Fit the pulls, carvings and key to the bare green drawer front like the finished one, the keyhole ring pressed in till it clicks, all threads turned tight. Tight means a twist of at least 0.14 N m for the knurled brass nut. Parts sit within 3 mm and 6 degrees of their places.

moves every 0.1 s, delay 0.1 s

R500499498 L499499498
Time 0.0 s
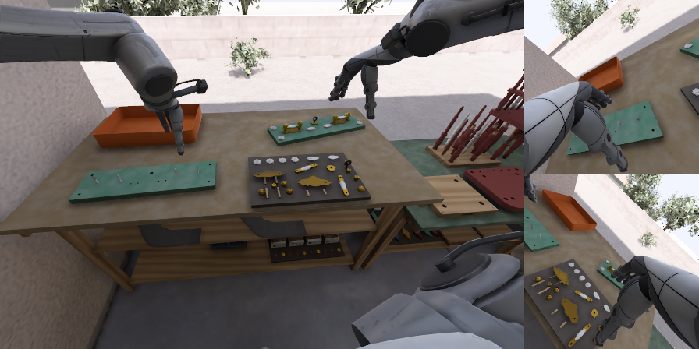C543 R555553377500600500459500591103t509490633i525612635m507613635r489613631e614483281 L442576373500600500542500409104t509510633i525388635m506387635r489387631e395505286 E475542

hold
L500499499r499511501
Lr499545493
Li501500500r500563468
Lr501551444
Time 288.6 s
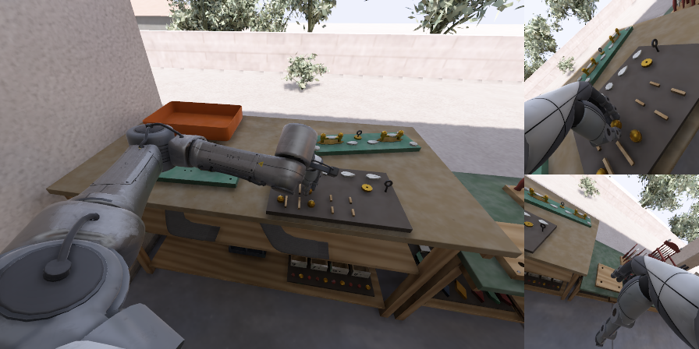C539 R652555270500600500549500587103t509490633i525612635m507613635r489613631e610485166 L534604367501600500450501413012t516466634i527437636m507439635r489454561e432563358 E529539

L499493500t501487496e501493501
Lt501486496
Lt501486496i497509497
Lt501486496m500505497
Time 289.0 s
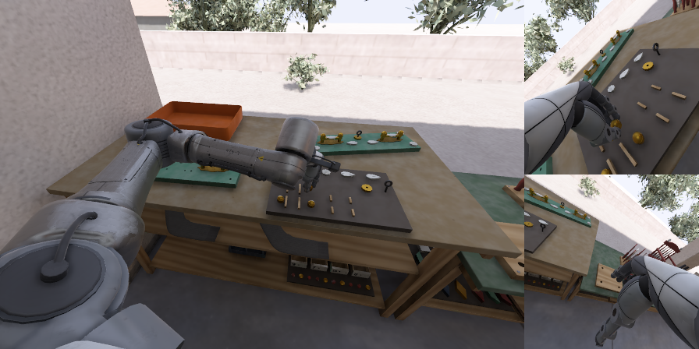C539 R652555270500600500549500587103t509490633i525612635m507613635r489613631e610485166 L534602367501600501450501413011t516465634i527437636m506439635r489453560e432561358 E529539

Lt501486496
Lt501486496
L499495499t501486496i498510496m500505498
L499489499t501486496
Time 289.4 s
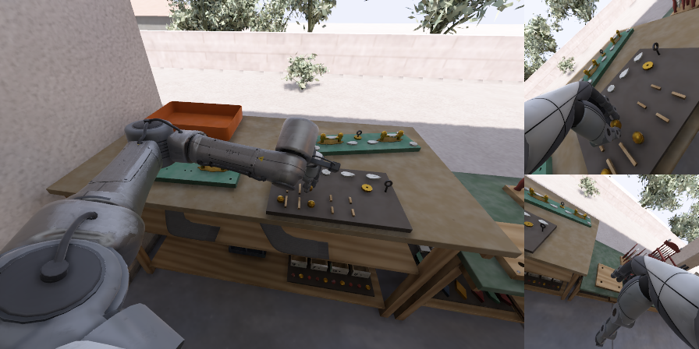C539 R652555270500600500549500587103t509490633i525612635m507613635r489613631e610485166 L534602367501600500450501413011t516466634i526437636m506439635r489453560e432561358 E529539

L491483502500496500500t501486496
L476478507500489500500t501486496
L462480511500483500500t501486496
L452488514500477500500t501486496
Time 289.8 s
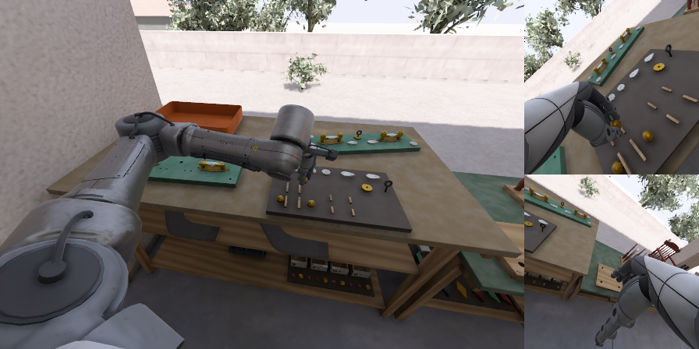C539 R652555270500600500549500587103t509490633i525612635m507613635r489613631e609485166 L525594369501600501463501407011t516466634i526437636m507439635r489453560e427556357 E529539

L446495516500474500500t501486496e470490491
L444498516500473501500t501486496e470489490
L444499516500472501500t501486496e471490489
L445499516500472501500t501486496e472490489
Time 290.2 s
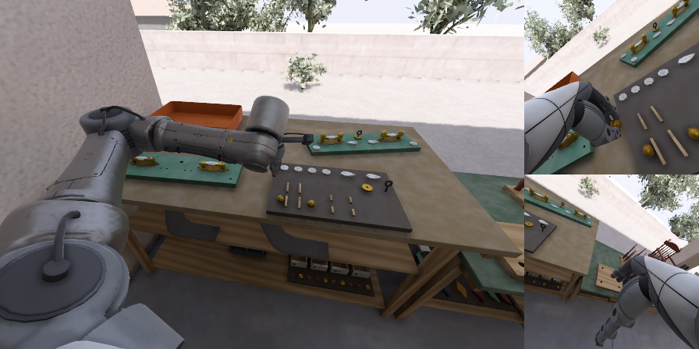C539 R652554270500600500549500587103t509490633i525612635m507613635r489613631e610485166 L502592376501600501502501400011t516466634i526437636m507439635r489453560e413551353 E529539

L445499517500472501500t501486496
L444500516500472501500t501486496
L444500516500472501500t501486496e475481485
L444500516500472501500t500486496e476477484
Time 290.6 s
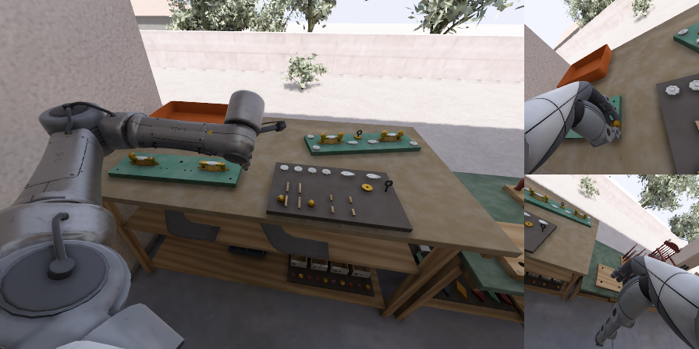C539 R652554270500600500549500587103t509490633i525612635m507613635r489613631e610485166 L479592383500600500541500409011t516466634i526437636m507439635r489453560e401545346 E529539

L444498517500472500500t500486496i498510497
L445498516500472500500t500486496
L445499516500472501500t500486496
L445500516500472501500t500486496
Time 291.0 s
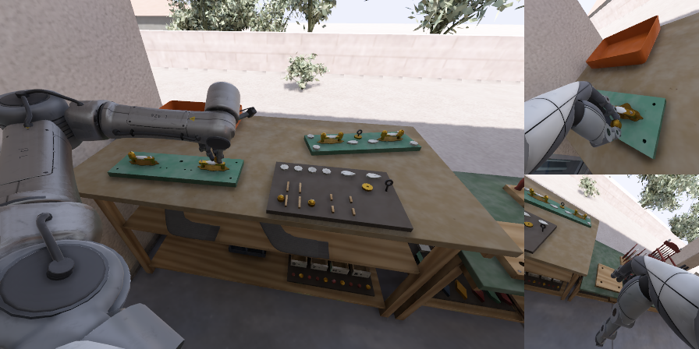C539 R652554270500600500549500587103t509490633i525612635m507613635r489613631e610485166 L456592391501600500575500434011t516466634i526437636m507439635r489453560e392539339 E529539

L446499516500473501500t500486496
L445499516500472501500t500486496
L445499516500472501500t500486496
L445499516500473501500t500486496i498511496m500504498e495495495
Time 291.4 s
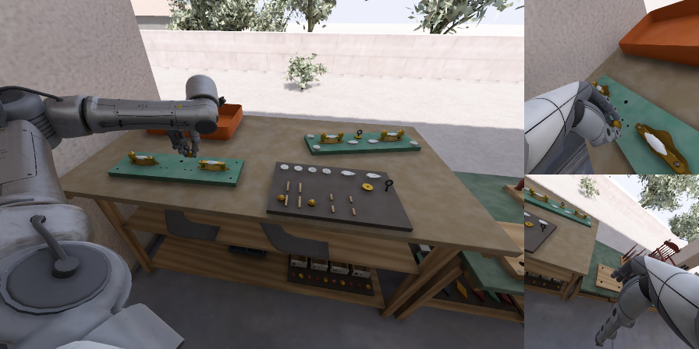C539 R652554270500600500549500587103t509490633i525612635m507613635r489613631e610485166 L432592398500600500595499469011t516466634i526437636m507439635r489453560e387537335 E529539

L446500516500473501500t500486496
L446500516501473501500t500486496
L447501515501473501500t500486496i497510496
L448503515500474501500t500486496
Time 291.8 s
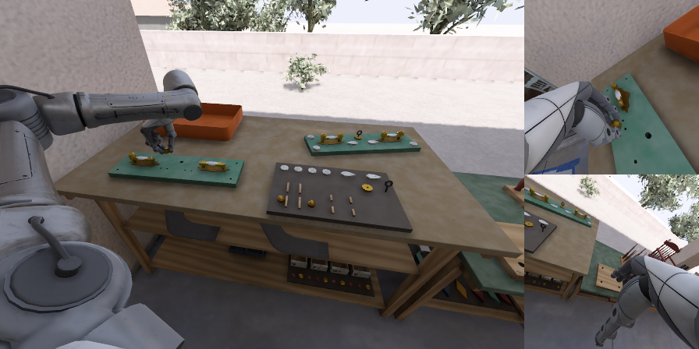C539 R652555270500600500549500587103t509490633i525612635m507613635r489613631e610485166 L409593405501600500600499509011t516466634i527438636m507439635r489453560e386537333 E529539

L457507512500479501500t500486496
L473512507501487501500t500486496
L486513503501494501500t500486496
L495510501t500486496
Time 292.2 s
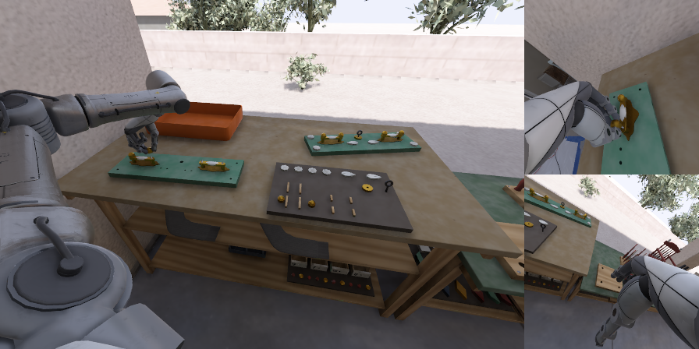C539 R652554270500600500549500587103t509490633i525612635m507613635r489613631e610485166 L396597409500600500595500531011t516466634i526438636m507439635r489453560e387540335 E529539

L500506499t500486496
L501503499t500486496m500504499
Lt500486496
Lt500486496
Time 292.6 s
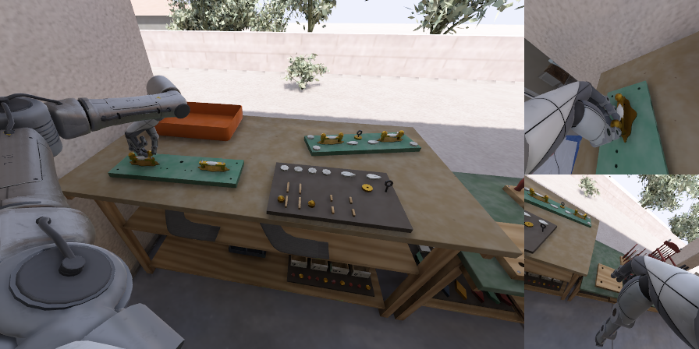C539 R652554270500600500549500587103t509490633i525612635m507613635r489613631e610485166 L396600409500600500595500531011t516466634i526438636m507439635r489453560e387541335 E529539

Lt500490497i498508497m500502499
Lt500490497
Lt500490497
Lt500490497
Lt500490497
L501498498t500490497
L501498498500499500500t500490497
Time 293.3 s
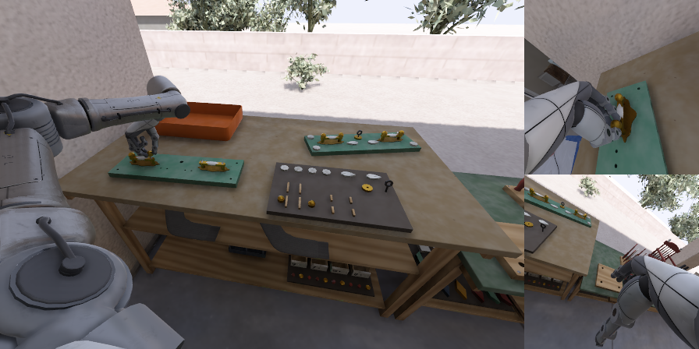C539 R652554270500600500549500587103t509490633i525612635m507613635r489613631e610485166 L396599409500600500595500531012t516466634i526438636m507439635r489453560e387541335 E529539

Lt500490497
L501499499t500490497
Lt500490497
Lt500490497
Lt500490497
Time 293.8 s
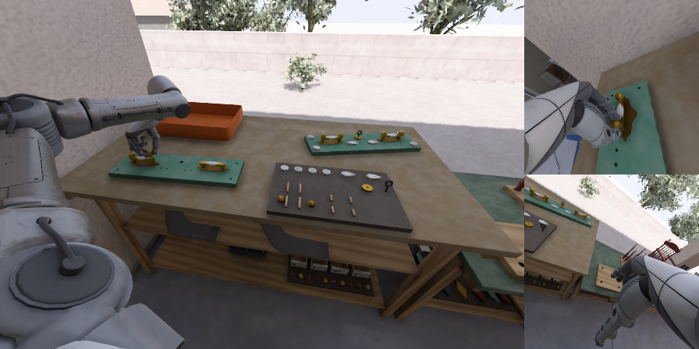C539 R652554270500600500549500587103t509490633i525612635m507613635r489613631e610485166 L396599409500600500595500532012t516466634i526438635m507439635r489453560e387541335 E529539

Lt500490498
Lt500490498
Lt500490498
Lt500489497
L500499498t500489497
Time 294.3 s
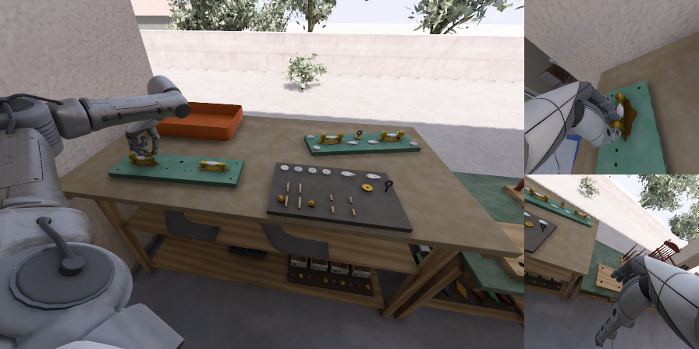C539 R652554270500600500549500587103t509490633i525612635m507613635r489613631e610485166 L396599409500600500595500532012t516466634i526438635m507439635r489453560e387541335 E529539

L500500497t500489497
Lt500490497
L500501499t500490497
L500501499t500490497
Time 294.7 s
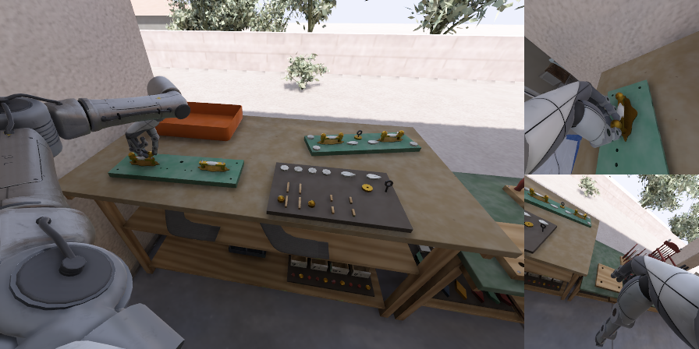C539 R652554270500600500549500587103t509490633i525612635m507613635r489613631e610485166 L396600409500600500595500532012t516466634i526438635m507439635r489453560e387541335 E529539

L500502499t500490497
L500502499t500490497
L500502499t500490497
Lt500490498
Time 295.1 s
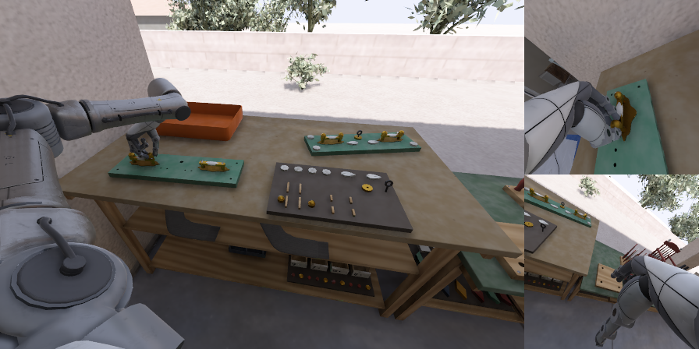C539 R652554270500600500549500587103t509490633i525612635m507613635r489613631e610485166 L396601409500600500595500532012t516466634i526438635m507439635r489453560e387542335 E529539

Lt500490498
Lt500488497m500503499
Lt500490497m500502499
Lt500490497
L500499499500501500500t500488497i498509497m500503499
L500499499500505500500t500486496m500504498
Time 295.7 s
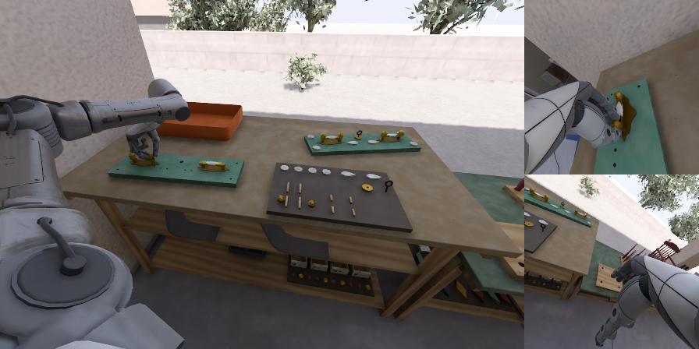C539 R652554270500600500549500587103t509490633i525612635m507613635r489613631e610485166 L396602409500600500595500531012t516466634i526438635m507439635r489453560e387542335 E529539

L500499499500511500500t500486496i498510496
L500499499500521500500t500486496
L500499499501531499500t500486496
L500499499501542499500t500486496
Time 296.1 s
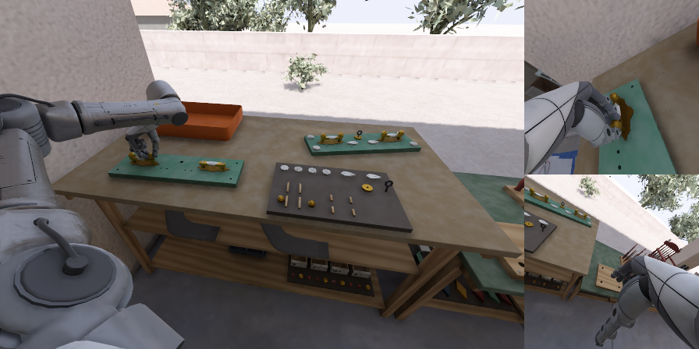C539 R652554270500600500549500587103t509490633i525612635m507613635r489613631e610485166 L396602409500600500600500502011t516466634i527438635m507439635r489453560e382538330 E529539

L500499499500549500500t500486496
L500498499500552500500t500486496i497510497
L500499499500553499500t500486496
L500499498500554499500t500486496
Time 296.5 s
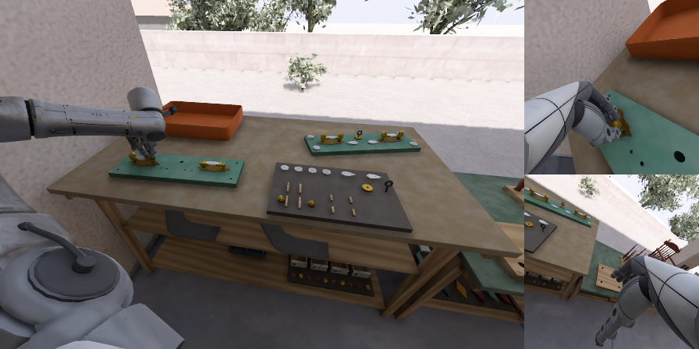C539 R652554270500600500549500587103t509490633i525612635m507613635r489613631e610485166 L396602409499600499574500433011t516466634i526438636m507439635r489453560e374526316 E529539

L501499498501553499500t500487496
L501499498501550499500t500487497
L500499498500545498500t500488497m499505498e497489486
L500499498500541498500t500488497m499506498
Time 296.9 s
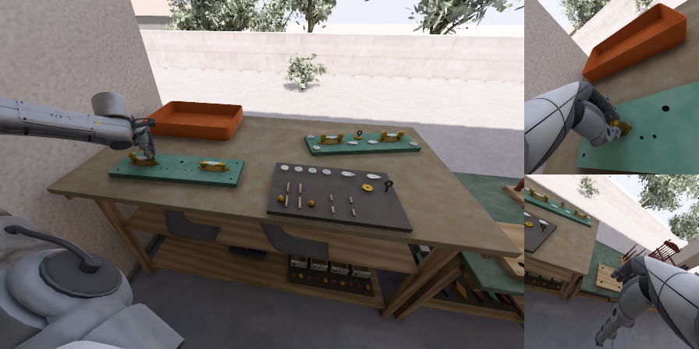C539 R652554270500600500549500587103t509490633i525612635m507613635r489613631e611485166 L396602409499600499509499400011t516464634i526437636m507438635r489453560e372517306 E529539

L500499498500535499500t500489497
L499499498500532500500t500489497i497512496
L499499498500530500500t499489496i497512495
L500500498499531499500t499489496
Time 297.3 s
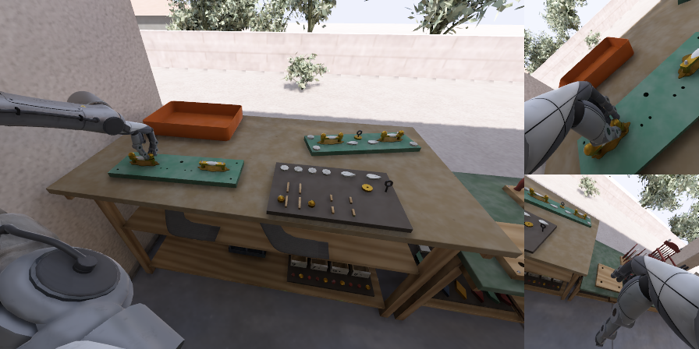C539 R652554270500600500549500587103t509490633i525612635m507613635r489613631e610485166 L396601409499600501461500408011t516464634i526436636m506438636r489453560e372517306 E529539

L500500498499533499500t499489497i498513495
L500499498499535499500t499489497
L500499498499542500500t499489497
L501499498499549500500t499489497
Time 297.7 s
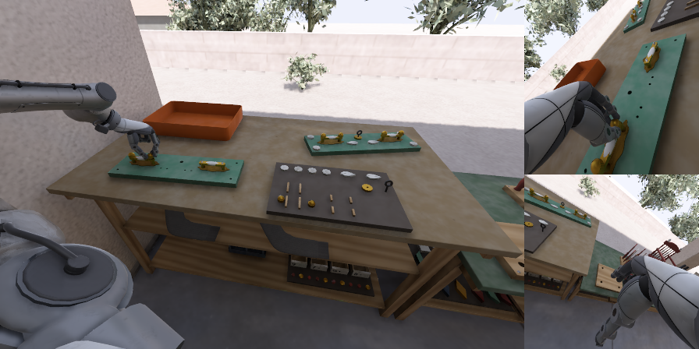C539 R652554270500600500549500587103t509490633i525612635m507613635r489613631e610485166 L396602409499600501419500441011t516464634i527437636m506438636r489453560e374524314 E529539

L501499498498553499500t499489497
L500499498498554499500t499489497
L500499497499548500500t499488497
L500498497499540500500t499488497
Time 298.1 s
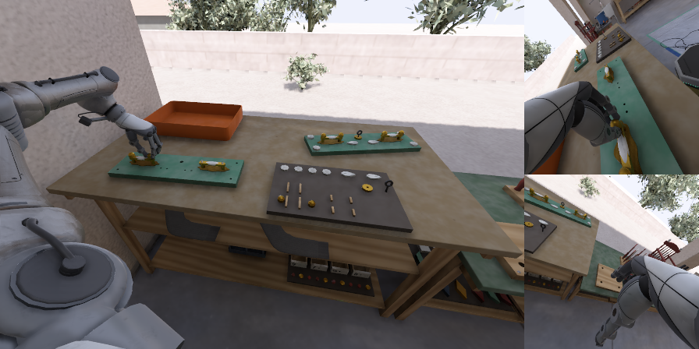C539 R652554270500600500549500587103t509490633i525612635m507613635r489613631e610485166 L396602409501600501401500513011t516465634i526438636m506439636r489453560e385537332 E529539

L500498497499530501500t499488496i497511496
L500499497499521501500t499488496
L500498497499511501500t499488496
Lt499488496
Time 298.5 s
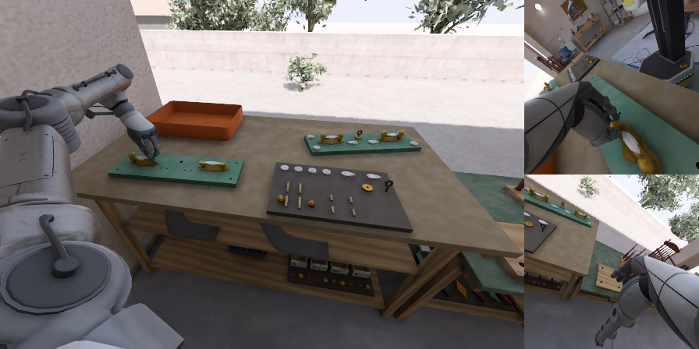C539 R652554270500600500549500587103t509490633i525612635m507613635r489613631e610485166 L396601409501600501410500545011t516465634i526438635m506439636r489453560e393542340 E529539

Lt499487496
Lt499487496
Lt499487496
Lt499489497i498509497m500504498
L499498498500496500500t499495499i499504499m500502499
L500498499500490500500t500501500i500499500m500499500e495494496
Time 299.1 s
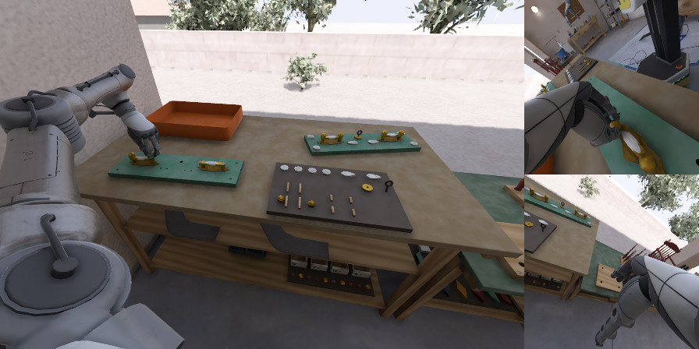C539 R652554270500600500549500587103t509490633i525612635m507613635r489613631e610485166 L396602409500600500410500545011t516466634i526438636m506439635r489453560e393542340 E529539

L500498499500480500500
L500498499500470500500t500501500
L499498499500460500500t500501500i500500499m500499500
L500498499500452500500t500502500i500499500m500499500
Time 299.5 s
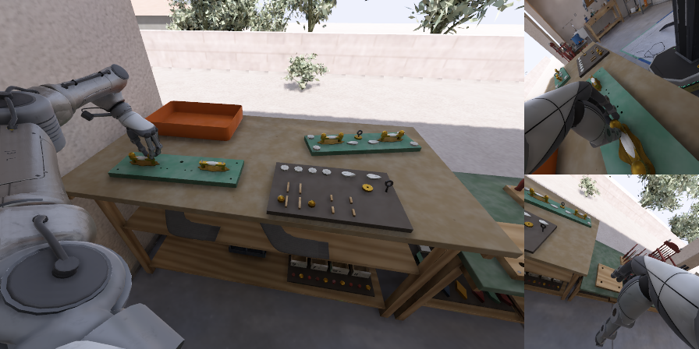C539 R652554270500600500549500587103t509490633i525612635m507613635r489613631e610485166 L396601409499600500401499513015t516467634i526435636m506436636r489453560e384536331 E529539

L500498499501448499500t499504500i499495499m500495499r500501502
L501498498501448499500t500502500i499495500m500494499r500502506
L501498498501452499500t500500499i499495499m501495499r500503507
L501498498502457499500t500499500i500499500m501499500r500502507
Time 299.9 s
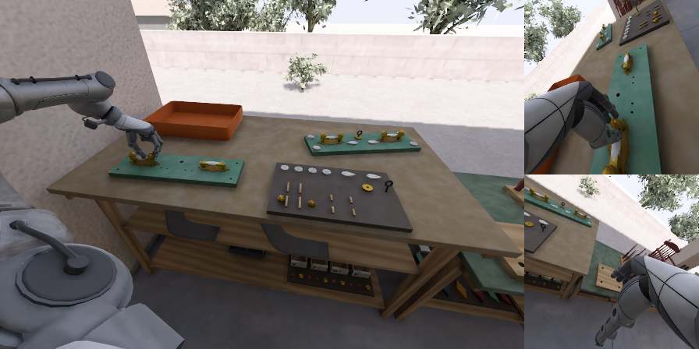C539 R652554270500600500549500587103t509490633i525612635m507613635r489613631e611485166 L396601409499600498418498443024t515470634i526430635m506430635r489455564e374524314 E529539

L501499499502460500500t500499500i500501500r500501505
L502498499501464499500
L503498499502467499500
L503498498502468499500r500500501
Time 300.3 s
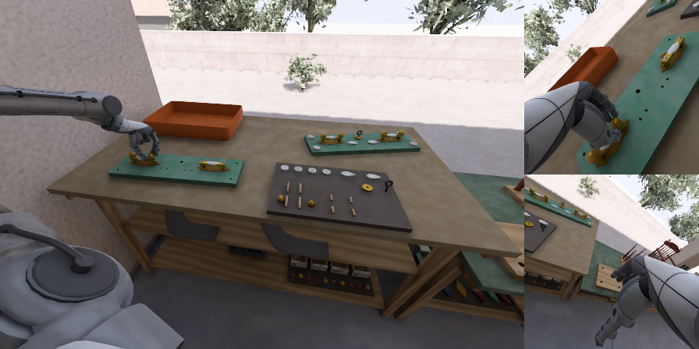C539 R652554270500600500549500587103t509490633i525612635m507613635r489613631e610485166 L395601409499600498461498408023t515469634i525430635m507430635r489457571e372517307 E529539

L503499498501467499500
L503499498501465499500
L501498499502462500500
L501498500502457500500
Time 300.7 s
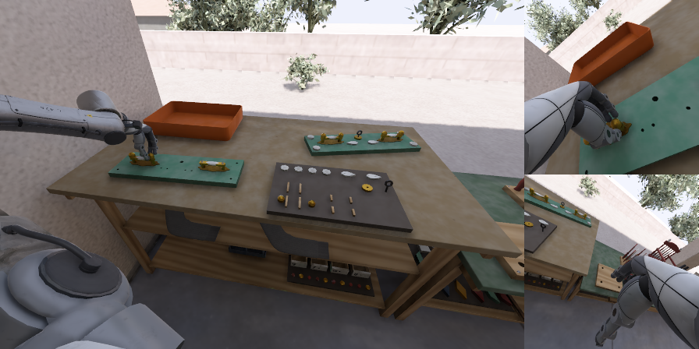C539 R652554270500600500549500587103t509490633i525612635m507613635r489613631e610485166 L396601409500600499510499400022t515469634i525430635m507430635r489457571e372517306 E529539

L501499500501452500500
L501499500500449500500
L501499499500449500500
L501499498500455501500e513528532
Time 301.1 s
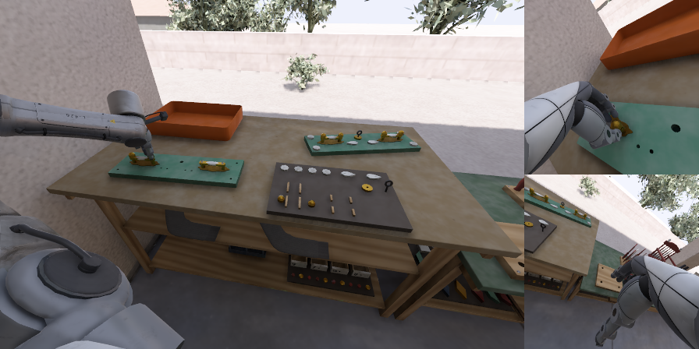C539 R652554270500600500549500587103t509490633i525612635m507613635r489613631e610485166 L396601409501600500572500431022t515469634i525430635m507430635r489457571e374527316 E529539

L501500498499463501500
L502499499499473500500
L501500498499482500500
L501499498499488500500
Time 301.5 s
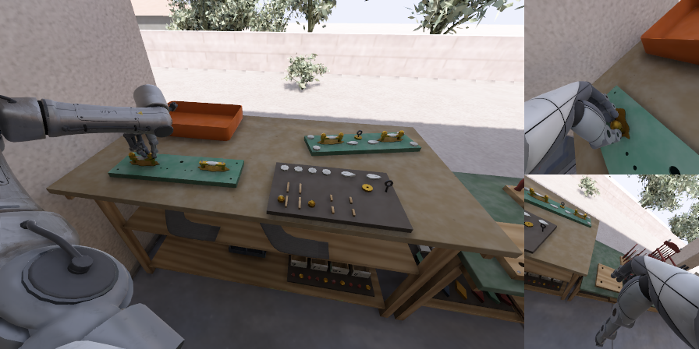C539 R652554270500600500549500587103t509490633i525612635m507613635r489613631e610485166 L396601409500600501596500473023t515469634i525430635m507430635r489457571e379534325 E529539

L501499498499492500500
hold
hold
L500499499
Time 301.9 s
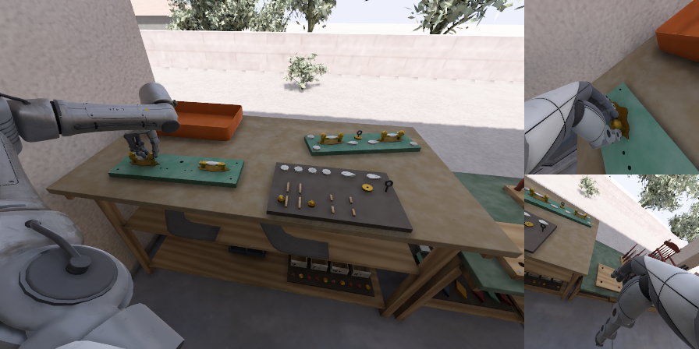C539 R652554270500600500549500587103t509490633i525612635m507613635r489613631e610485166 L396601409500600500599500483023t515469634i525430635m507430635r489457571e380535326 E529539

hold
Lt500498500i500501500m500502500
Lt501495500i500504500m500505500
Li500504500m500505500
L500499499t500498500i500505500m500505500
Lt500501500i500505500m500501500
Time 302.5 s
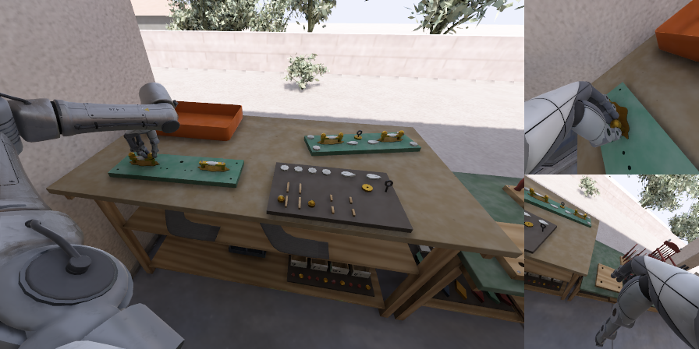C539 R652554270500600500549500587103t509490633i525612635m507613635r489613631e610485166 L396601409500600500599500483016t516466635i525434635m507434636r489457571e380535326 E529539

Li500505500
Lt501495499i500501500m500503499
Lt501489497i499502498m500505498r500500498
Lt501489497r500500497
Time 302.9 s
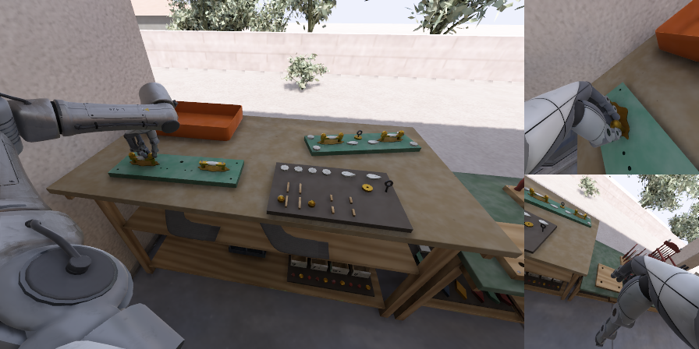C539 R652554270500600500549500587103t509490633i525612635m507613635r489613631e610485166 L396601409500600500599500483014t516466634i526436636m507436636r489457571e380535326 E529539

Lt501490497i499504498m499505498r500500497
Lt501490497m499506498r500500497
L500499499500505500500t501490497r500500497
L500499499500512500500t501490497i499505499r500500497
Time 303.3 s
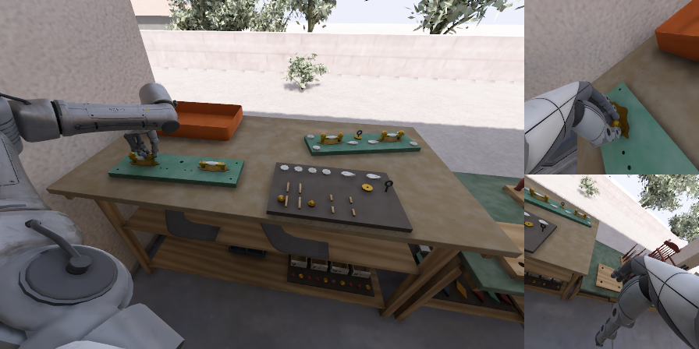C539 R652554270500600500549500587103t509490633i525612635m507613635r489613631e610485166 L396601409500600500598500480012t516465634i525436635m506436635r489456567e379535326 E529539

L499498499501522500500t501489497r500499497
L499499499501531500500t501489497r500499497
L499499499500541500500t501488497r500499497
L499499499500548500500t501486496i499506498m500506497r500499497
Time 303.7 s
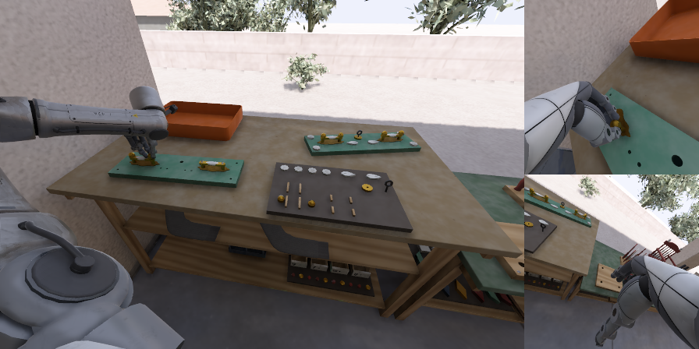C539 R652554270500600500549500587103t509490633i525612635m507613635r489613631e610485166 L396601409500600499580500440012t516465634i525437635m506437635r489455563e375528317 E529539

L500499499500551499500t501485496
L500499499500552499500t501485496r500499499
L499499499501548499500t501486496r500499499
L499499499501544499500t500486496
